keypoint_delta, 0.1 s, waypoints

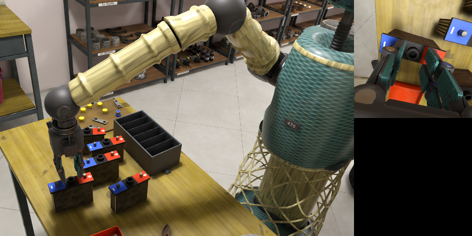R -237 701 695, 0 100 0, 87 0 48, 35. Base. Camera 835, 6 57 82, 99 -11 0

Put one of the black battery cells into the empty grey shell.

R501512498498501502498501503 B500500500
